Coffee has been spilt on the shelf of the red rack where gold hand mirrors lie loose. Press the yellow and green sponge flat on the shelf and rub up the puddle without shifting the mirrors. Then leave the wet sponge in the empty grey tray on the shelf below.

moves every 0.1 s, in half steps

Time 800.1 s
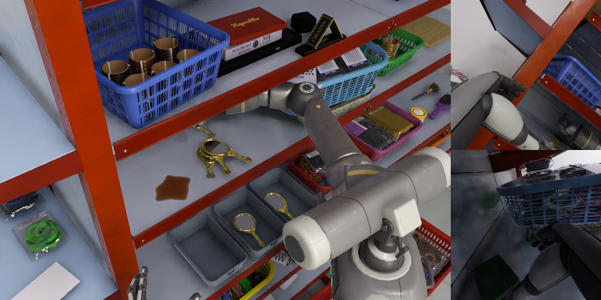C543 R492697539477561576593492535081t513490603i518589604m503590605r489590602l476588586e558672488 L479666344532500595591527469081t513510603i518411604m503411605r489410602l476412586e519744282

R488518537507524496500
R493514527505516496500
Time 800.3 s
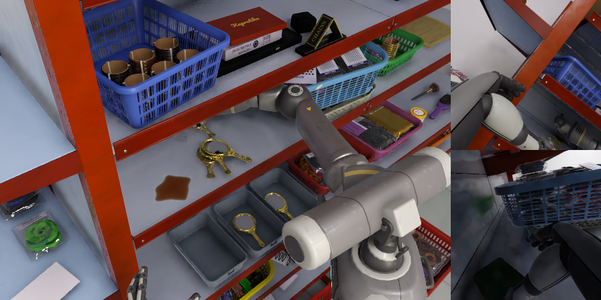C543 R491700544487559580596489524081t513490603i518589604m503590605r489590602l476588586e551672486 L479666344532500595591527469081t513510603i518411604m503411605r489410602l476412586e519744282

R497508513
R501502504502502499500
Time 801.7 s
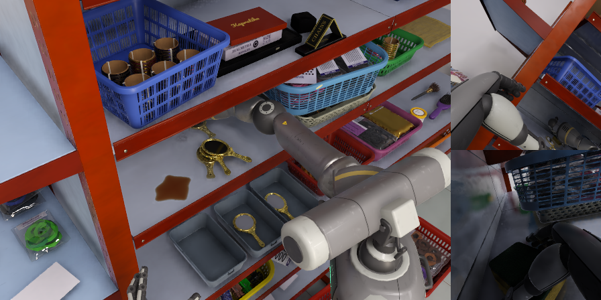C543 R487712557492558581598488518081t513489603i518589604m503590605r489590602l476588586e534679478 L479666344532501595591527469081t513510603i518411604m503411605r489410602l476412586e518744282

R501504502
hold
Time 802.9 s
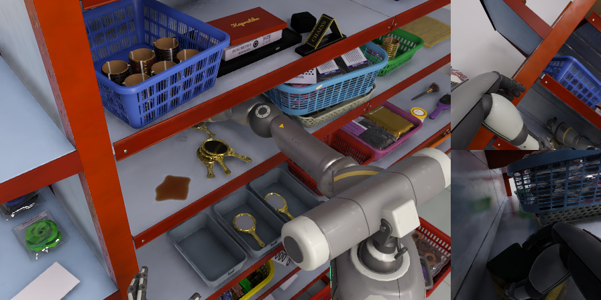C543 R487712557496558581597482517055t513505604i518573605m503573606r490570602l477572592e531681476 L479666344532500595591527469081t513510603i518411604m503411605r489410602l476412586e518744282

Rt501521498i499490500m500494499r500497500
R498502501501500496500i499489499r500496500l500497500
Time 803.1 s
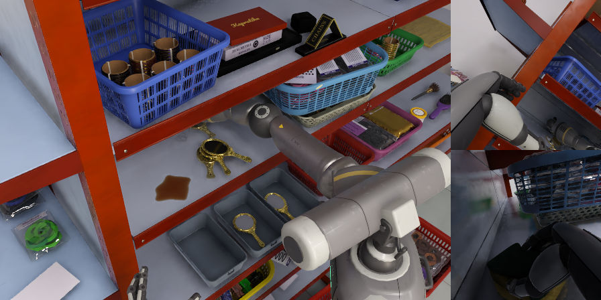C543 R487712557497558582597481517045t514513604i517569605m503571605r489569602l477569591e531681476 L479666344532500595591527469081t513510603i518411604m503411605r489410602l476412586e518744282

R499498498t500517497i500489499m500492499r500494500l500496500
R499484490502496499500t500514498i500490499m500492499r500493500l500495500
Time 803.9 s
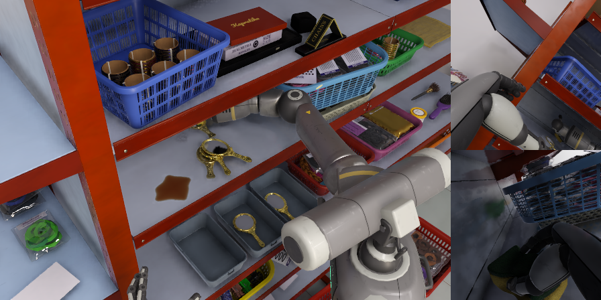C543 R487700545476546585595491532040t513512605i518564606m503565605r489562603l476561592e551676487 L479666344533500595591527469081t513510603i518411604m503411605r489410602l476412586e518744282

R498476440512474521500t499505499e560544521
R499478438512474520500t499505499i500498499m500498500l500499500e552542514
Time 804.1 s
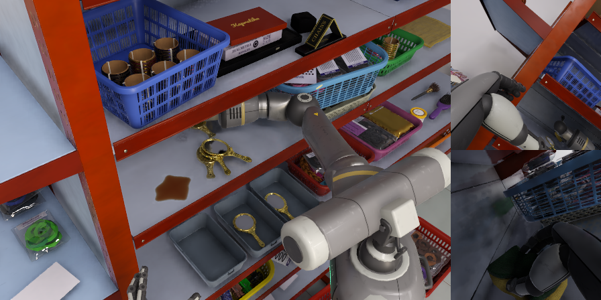C543 R486697536461538584590499543042t513510605i518565606m503565605r489562602l477561592e558681489 L479666344533501595591527469081t513510603i518411604m503411605r489410602l476412586e518744282

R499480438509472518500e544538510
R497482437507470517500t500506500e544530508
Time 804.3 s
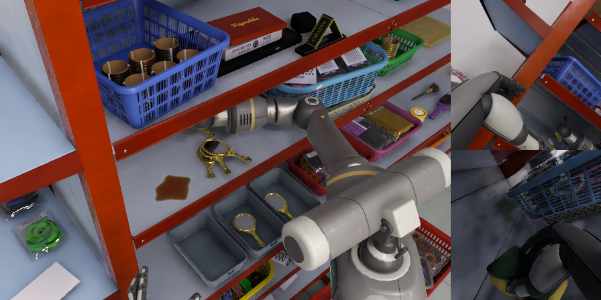C543 R486695530450533580585503552043t513509605i518565605m503565605r489562602l476560592e563685490 L479666344533500595591527469081t513510603i518411604m503411605r489410602l476412586e518744282

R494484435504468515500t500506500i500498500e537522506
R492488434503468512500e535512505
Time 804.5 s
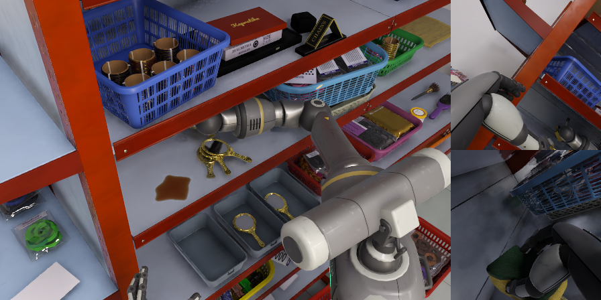C543 R485693522439529574578506562044t513508605i518565605m503565606r489562602l476560592e567688491 L479666344533500595591527469081t513510603i518411604m503411605r489410602l476412586e518744282

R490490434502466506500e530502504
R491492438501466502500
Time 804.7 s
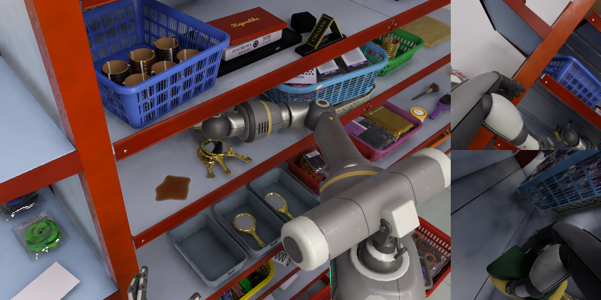C543 R484692515430527566570507571044t513508605i518566605m503565606r489562602l476560592e570688491 L479666344533500595591527469081t513510603i518411604m503411605r489410602l476412586e518744282

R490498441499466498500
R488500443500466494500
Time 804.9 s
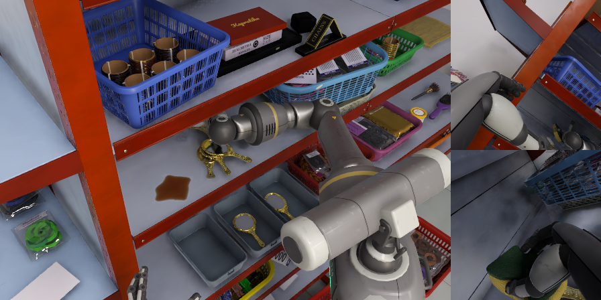C543 R482692508422528556560507580044t513508605i518566605m503565606r489562602l476560592e573687492 L479666344533500595591527469081t513510603i518411604m503411605r489410602l476412586e518744282

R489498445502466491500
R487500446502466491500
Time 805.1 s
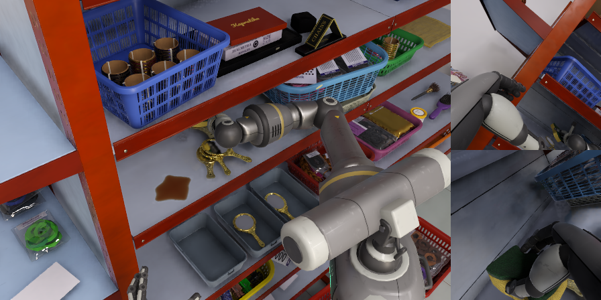C543 R481692502417531546550504587044t513508605i518566605m503565606r489562602l476560592e575686492 L479666344533500595591527469081t513510603i518411604m503411605r489410602l476412586e518744282

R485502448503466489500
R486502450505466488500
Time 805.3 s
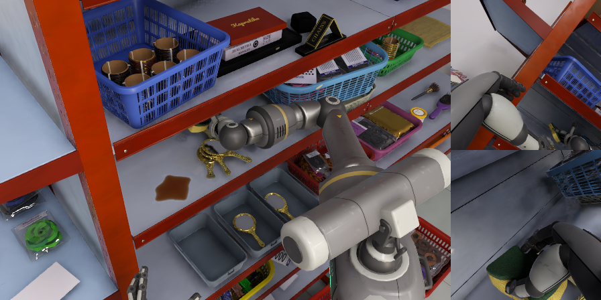C543 R479692496413534536538501592044t513508605i518566605m503565606r489562602l476560592e577686492 L479666344533500595591527469081t513510603i518411604m503411605r489410602l476412586e518744282

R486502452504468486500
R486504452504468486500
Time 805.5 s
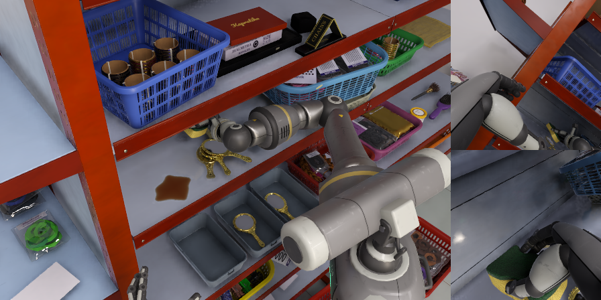C543 R478692490411538526527497596044t513508605i518566605m503565606r489562602l476560592e578685492 L479666344533500595591527469081t513510603i518411604m503411605r489410602l476412586e518744282

R485504452506468486500
R485506454508470485500
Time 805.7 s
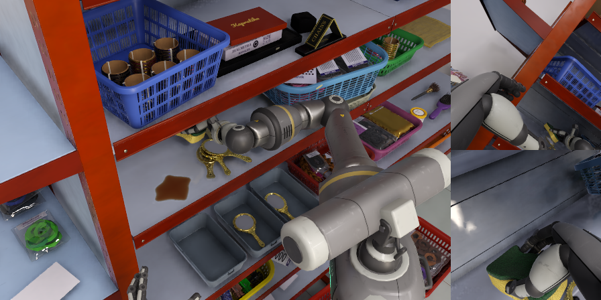C543 R476693486411541519518495598044t513508605i518566605m503565606r489562602l476560592e579685492 L479666344532500595591527469081t513510603i518411604m503411605r489410602l476412586e518744282

R485506452510470485500
R485508452511470487500
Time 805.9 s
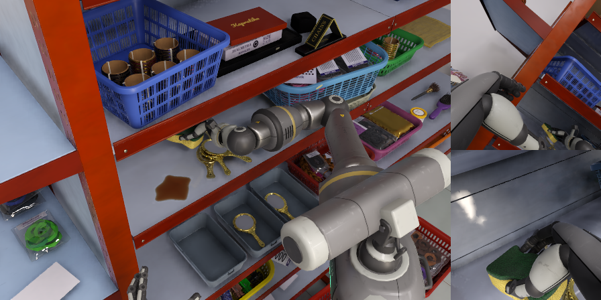C543 R474694479412546508504489599044t513508605i518566605m503565606r489562602l476560592e579685492 L479666344532500595591527469081t513510603i518411604m503411605r489410602l476412586e518744282

R483508453511470487500
R483508453513470486500
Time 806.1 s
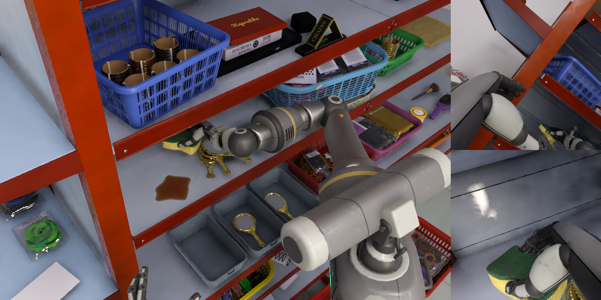C543 R472695474414551501492485599044t513508605i518566605m503565606r489561602l476560592e579685492 L479666344532500595591527469081t513510603i518411604m503411605r489410602l476412586e518744282

R482508451513470488500
R481510447511468489500
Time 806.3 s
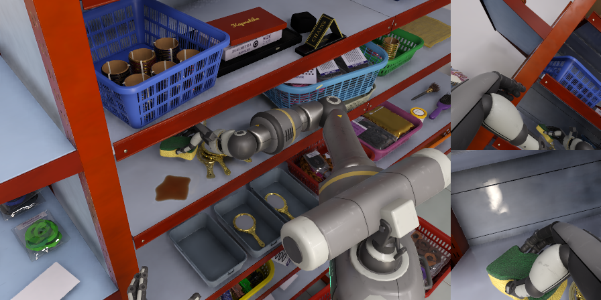C543 R471696468416554494480481596044t513508605i518566605m503565606r489561602l476560592e578686492 L479666344532500595591527469081t513510603i518411604m503411605r489410602l476412586e518744282

R480516443509468489500
R479530448504468493500
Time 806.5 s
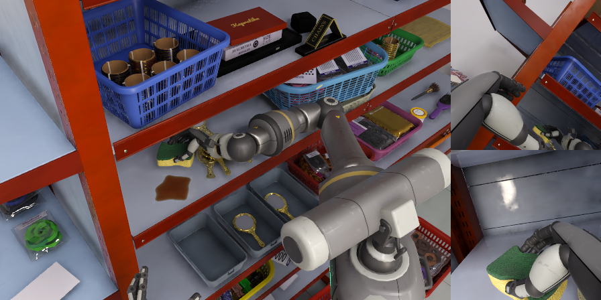C543 R469698462420558485468479592044t513508605i518566605m503565606r489561602l476560592e576686492 L479666344532500595591527469081t513510603i518411604m503411605r489410602l476412586e518744282

R482544457500470494500
R491546476501478496500
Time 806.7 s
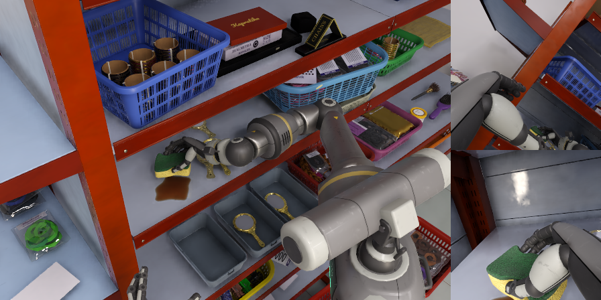C543 R467703457423560477458480588044t513508605i518566605m503565606r489561602l476560592e575687492 L479666344532500595591527469081t513510603i518411604m503411605r489410602l476412586e518744282

R497540490501486498500
R500524500
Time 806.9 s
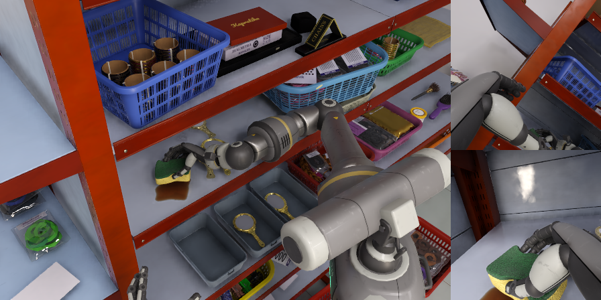C543 R467707457424560474454479586044t513508605i518566605m503565606r489561602l476560592e576688492 L479666344532500595591527469081t513510603i518411604m503411605r489410602l476412586e518744282

R501508502500498500500
hold
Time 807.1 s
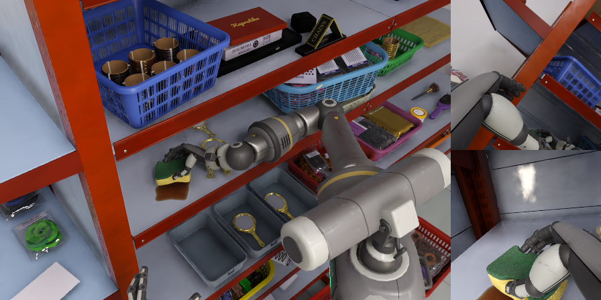C543 R467708457424560474454479586044t513508605i518566605m503565606r489561602l476560592e576688492 L479666344532500595591527469081t513510603i518411604m503411605r489410602l476412586e518744282

R500500500
R498502501
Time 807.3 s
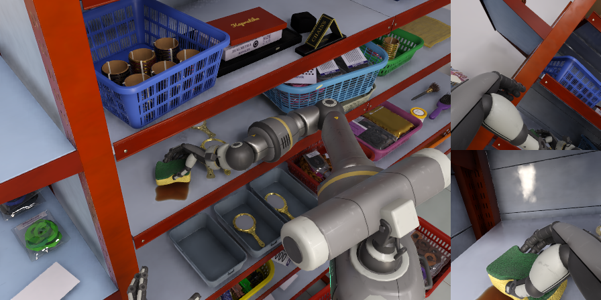C543 R467708457424560474454479586044t513508605i518566605m503565606r489561602l476560592e577688492 L479666344532500595591527469081t513510603i518411604m503411605r489410602l476412586e518744282

R495514504
R493526506
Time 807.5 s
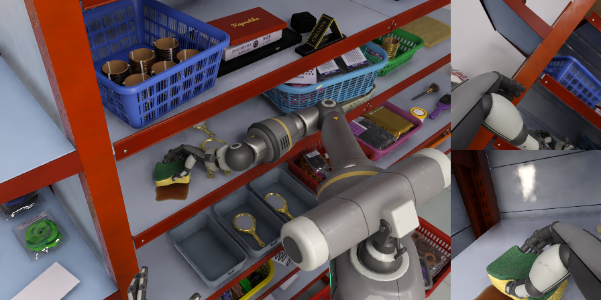C543 R466710457425560474454479586044t513508605i518566605m503565606r489561602l476560592e576688492 L479666344532500595591527469081t513510603i518411604m503411605r489410602l476412586e518744282

R495526504
R498518499
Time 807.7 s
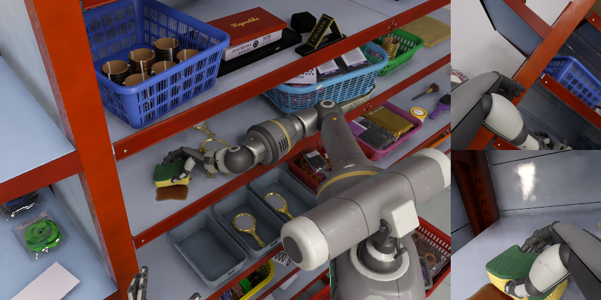C543 R466712458424560474454479586045t514508605i518566605m503565606r489561602l477560592e576689492 L479666344532500595591527469081t513510603i518411604m503411605r489410602l476412586e518744282

R497512488
R493508477
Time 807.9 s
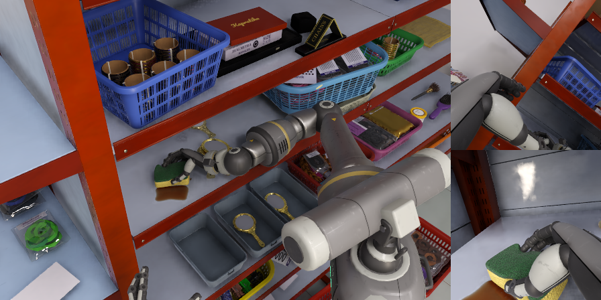C543 R466712456424560474454479586045t514509605i518566605m503565606r489561602l477560592e575689492 L480666344532501595591527469081t513510603i518411604m503411605r489410602l476412586e518744282

R493506467
R494504462e470510496
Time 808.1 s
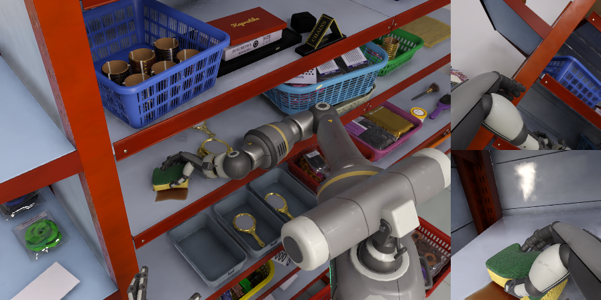C543 R465713453424560474454479586044t514509605i518566605m503565606r489561602l477560592e573691491 L479666344532500595591527469081t513510603i518411604m503411605r489410602l476412586e518744282

R495504462
R496504464r501499500
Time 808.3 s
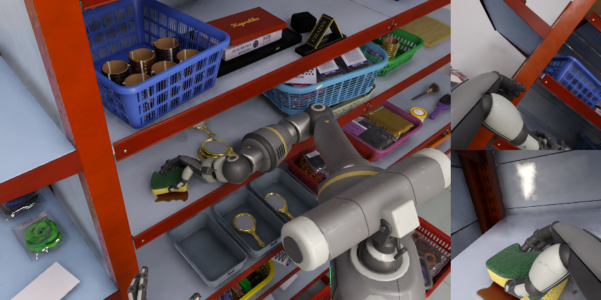C543 R465713449424560474454479586044t514509605i518566605m503565606r489561602l477560592e570692491 L479666344532500595591527469081t513510603i518411604m503411605r489410602l476412586e518744282

R498504463
R500504463r500499500
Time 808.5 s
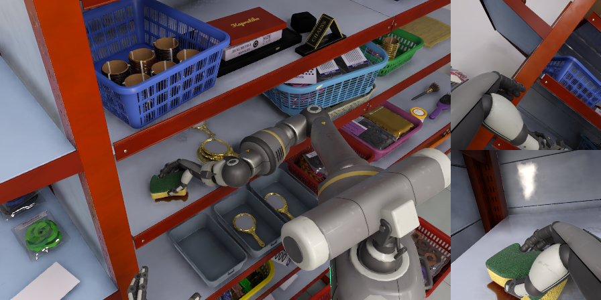C543 R465713446424560474454479586044t514509605i518566605m503566606r490562603l477560592e567693490 L479666344532500595591527469081t513510603i518411604m503411605r489410602l476412586e518744282

R502504462
R505504465r500499499
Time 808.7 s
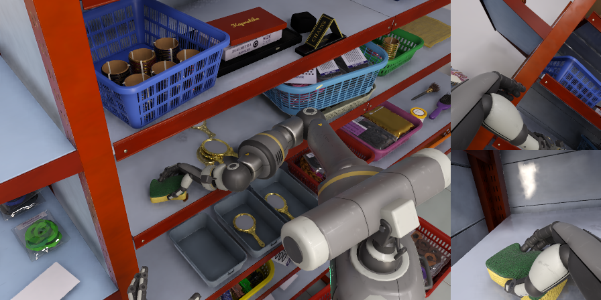C543 R465713443424560474454479586044t514509605i518566605m503566606r489563603l477560592e564695490 L479666344532500595591527469081t513510603i518411604m503411605r489410602l476412586e518744282

R506504471
R511504478
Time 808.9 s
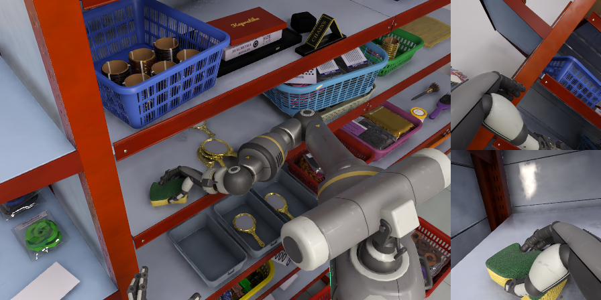C543 R466713440424560474454479586044t515509605i518567605m503566606r490563602l477561592e563696489 L479666344532500595591527469081t513510603i518411604m503411605r489410602l476412586e518744282

R514504492r500499500
R520504505r500500501
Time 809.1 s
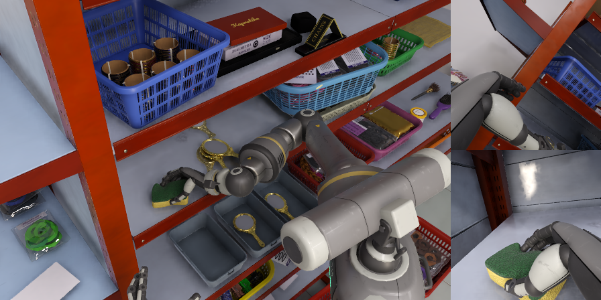C543 R467713439424560474454479586044t515509605i518567605m503566606r490564602l477561592e563696489 L479666344532500595591527469081t513510603i518411604m503411605r489410602l476412586e518744282

R521504517r500499500
R519504524r500499500
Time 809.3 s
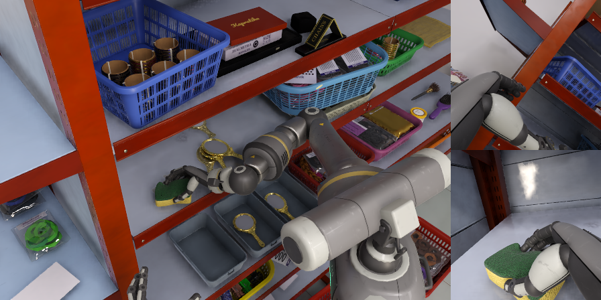C543 R469713441424560474454479586045t515509605i518566605m503566606r490564603l477560592e566694490 L479666344532500595591527469081t513510603i518411604m503411605r489410602l476412586e518744282

R511504530
R502504535
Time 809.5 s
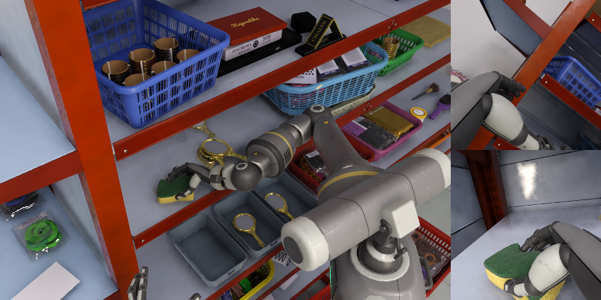C543 R470713444424560474454479586045t515509605i518566605m503566606r490564603l477560592e569693491 L479666344532500595591527469081t513510603i518411604m503411605r489410602l476412586e518744282

R496504538
R495504543
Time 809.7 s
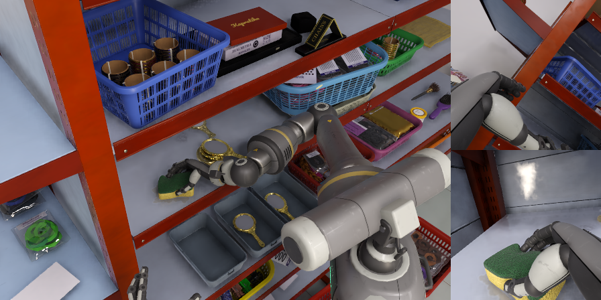C543 R470713448424560474454479586045t515509605i518566605m503566606r490564603l477560592e572691491 L479666344532500595591527469081t513510603i518411604m503411605r489410602l476412586e518744282

R501504548
R506504544
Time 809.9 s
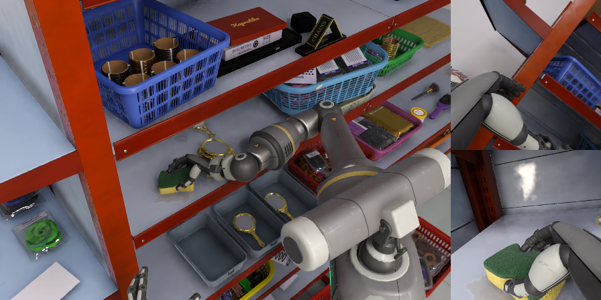C543 R470713453424560474454479586045t515509605i518566605m503566606r490564603l477560592e576689492 L479666344532500595591527469081t513510603i518411604m503411605r489410602l476412586e518744282

R506504529
hold
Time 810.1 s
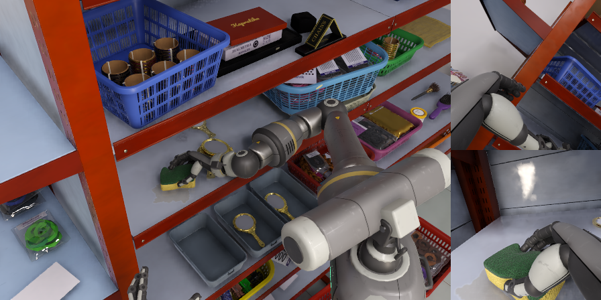C543 R470713455424560474454479586045t515509605i518566605m503566606r490564603l477560592e578688492 L480666344532500595591527469081t513510603i518411604m503411605r489410602l476412586e518744282

hold
hold
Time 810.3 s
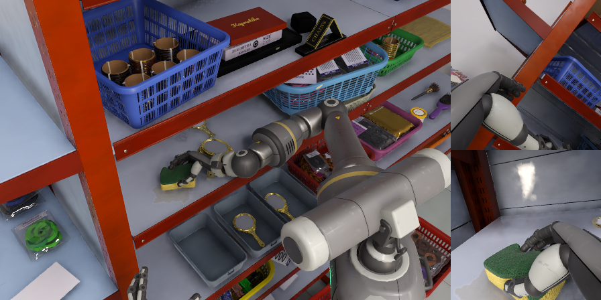C543 R470713455424560474454479586045t515509605i518566605m503566606r490564603l477560592e579688492 L479666344532500595591527469081t513510603i518411604m503411605r489410602l476412586e518744282

R501502502 L501498502
R501490502e504492499 L502488501e508482485
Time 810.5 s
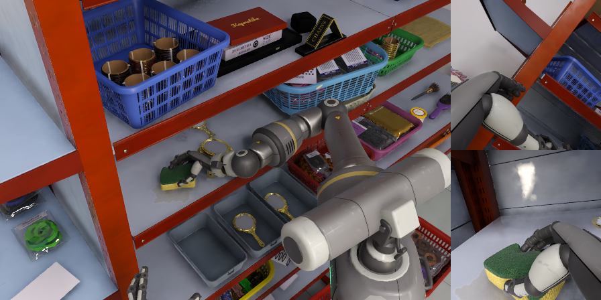C543 R470712455424560474454479586045t515509605i518566605m503566606r490564603l477560592e579688492 L480666344533500595591527469081t513510603i518411604m503411605r489410602l476412586e518744282

R502472501501500502500e507484496 L506470500501500502500e517460470
R504452501e509478495 L508454498e519440465
